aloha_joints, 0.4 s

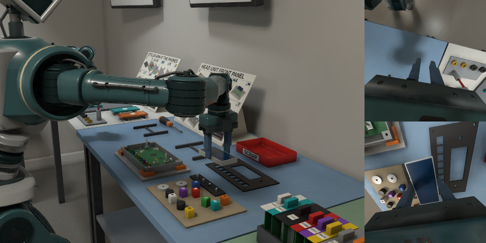R joints 88 61 -94 96 -92 85 -46, 474 -333 93, 0 0 -100, 99 -15 0, 57. L joints 83 74 -82 112 89 -93 27, 401 354 130, -1 0 -100, 19 98 0, 23. Torso joints 381. Base. Camera -311 -1129 507, 61 75 -27, 78 -63 0
[1.450, 1.294, -1.423, 1.956, 1.557, -1.616, 0.467, 0.21, 1.537, 1.058, -1.634, 1.677, -1.600, 1.481, -0.798, 0.52, 0.381, 0.000, 0.000, 0.000]

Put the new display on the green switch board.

[1.451, 1.294, -1.422, 1.957, 1.558, -1.617, 0.467, 0.21, 1.539, 0.906, -1.640, 1.837, -1.609, 1.483, -0.469, 0.43, 0.380, 0.000, 0.000, 0.000]
